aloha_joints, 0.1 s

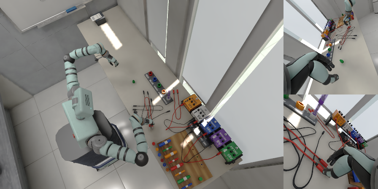R joints 89 75 -75 131 88 -110 142, 501 -230 51, 0 0 -100, 89 -46 0, 20, tips 13 23 105, 18 56 106, 3 55 105. L joints 65 98 -27 106 142 -84 6, 496 321 223, 0 0 -100, -65 76 0, 20, tips 12 -23 104, 18 -56 105, 4 -56 105. Torso joints 141. Base. Camera 340 -623 1509, 15 40 -90, 86 -51 -8
[1.130, 1.719, -0.468, 1.842, 2.487, -1.471, 0.097, 0.25, 0.012, -0.023, 0.104, 0.018, -0.056, 0.105, 0.004, -0.056, 0.105, 1.546, 1.312, -1.307, 2.283, 1.535, -1.914, 2.474, 0.25, 0.013, 0.023, 0.105, 0.018, 0.056, 0.106, 0.003, 0.055, 0.105, 0.141, 0.000, 0.000, 0.000]

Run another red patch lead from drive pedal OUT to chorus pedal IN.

[1.131, 1.719, -0.467, 1.843, 2.487, -1.470, 0.097, 0.25, 0.013, -0.024, 0.104, 0.017, -0.055, 0.105, 0.004, -0.055, 0.105, 1.495, 1.265, -1.334, 2.265, 1.457, -1.905, 2.506, 0.25, 0.012, 0.023, 0.105, 0.017, 0.057, 0.106, 0.003, 0.055, 0.105, 0.141, 0.000, 0.000, 0.000]
